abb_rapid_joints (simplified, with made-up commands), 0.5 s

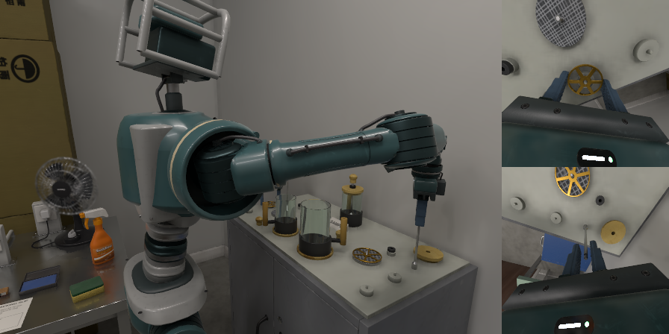R joints 102 34 -112 64 -74 81 -96, 588 -265 158, 0 0 -100, 83 56 0, 18. L joints 93 53 -117 85 -86 66 79, 498 340 33, 0 0 -100, -74 67 0, 62. Torso joints 483. Base. Camera -146 -695 487, 46 86 -23, 88 -48 -2
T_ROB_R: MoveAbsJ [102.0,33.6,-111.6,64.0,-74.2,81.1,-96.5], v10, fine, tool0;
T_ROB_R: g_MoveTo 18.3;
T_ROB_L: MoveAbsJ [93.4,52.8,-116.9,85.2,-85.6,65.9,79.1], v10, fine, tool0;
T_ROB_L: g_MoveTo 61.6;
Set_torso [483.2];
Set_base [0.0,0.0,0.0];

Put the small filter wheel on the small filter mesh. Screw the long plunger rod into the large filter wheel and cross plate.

T_ROB_R: MoveAbsJ [101.9,33.4,-111.6,63.6,-74.1,81.4,-96.3], v10, fine, tool0;
T_ROB_R: g_MoveTo 0.3;
T_ROB_L: g_MoveTo 52.2;
Set_base [-0.1,0.0,0.0];
